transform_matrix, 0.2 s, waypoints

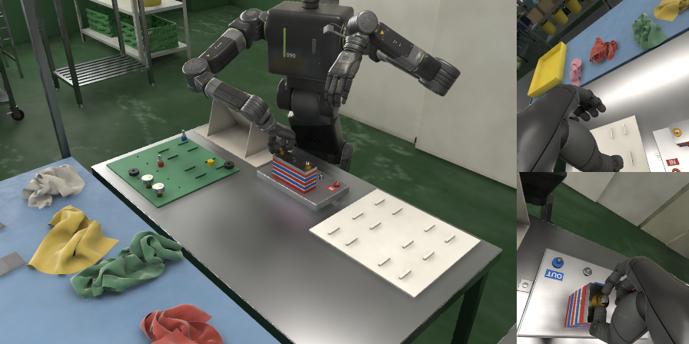R 342 40 121, 0 0 -100, -72 69 0, 8, tips 18 31 106, 18 62 108, 7 45 62, -10 42 56, -22 41 51. L 399 239 387, 0 0 -100, -98 18 0, 67, tips 15 -5 125, 21 -88 126, 4 -88 125, -12 -88 122, -27 -87 110. Base. Camera 1729 618 968, -77 -37 -52, -43 90 -2
right matrix: -0.694 -0.720 -0.002 0.342 -0.720 0.694 0.000 0.040 0.001 0.001 -1.000 0.121; gripper: 0.008; thumb: 0.018 0.031 0.106; index: 0.018 0.062 0.108; middle: 0.007 0.045 0.062; ring: -0.010 0.042 0.056; little: -0.022 0.041 0.051
left matrix: -0.177 -0.984 -0.002 0.399 -0.984 0.177 -0.002 0.239 0.003 0.002 -1.000 0.387; gripper: 0.067; thumb: 0.015 -0.005 0.125; index: 0.021 -0.088 0.126; middle: 0.004 -0.088 0.125; ring: -0.012 -0.088 0.122; little: -0.027 -0.087 0.110
base: 0.000 0.000 0.000

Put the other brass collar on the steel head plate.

right matrix: -0.694 -0.720 -0.002 0.342 -0.720 0.694 0.001 0.040 0.000 0.002 -1.000 0.122; gripper: 0.000; thumb: 0.018 0.037 0.103; index: 0.019 0.052 0.103; ring: -0.010 0.043 0.055; little: -0.021 0.041 0.051
left thumb: 0.015 -0.006 0.125; little: -0.028 -0.090 0.110
